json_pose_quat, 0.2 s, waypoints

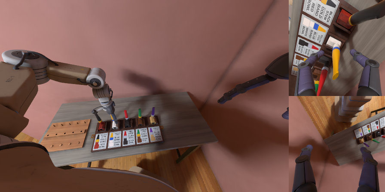R 347 -192 447, 0 0 -100, 0 100 0, 126, tips 0 -74 146, 0 74 147. L 346 339 104, 0 0 -100, 54 84 0, 70, tips 0 44 146, 0 -42 147. Base. Head 20 45. Camera 94 30 652, 66 24 -71, 34 -94 0
{"right": {"position": [0.347, -0.192, 0.447], "rotation": [0.000, 0.000, -1.000, -0.001], "gripper": 0.126, "thumb": [0.000, -0.074, 0.146], "index": [0.000, 0.074, 0.147]}, "left": {"position": [0.346, 0.339, 0.104], "rotation": [0.001, 0.281, 0.960, -0.002], "gripper": 0.070, "thumb": [0.000, 0.044, 0.146], "index": [0.000, -0.042, 0.147]}, "base": [0.000, 0.000, 0.000], "head": [0.350, 0.786]}

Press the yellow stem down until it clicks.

{"right": {"position": [0.344, -0.193, 0.448], "rotation": [0.000, 0.000, -1.000, 0.001]}, "left": {"position": [0.344, 0.339, 0.203], "rotation": [-0.001, 0.288, 0.958, -0.001], "gripper": 0.075, "thumb": [0.000, 0.046, 0.146], "index": [0.000, -0.045, 0.146]}}
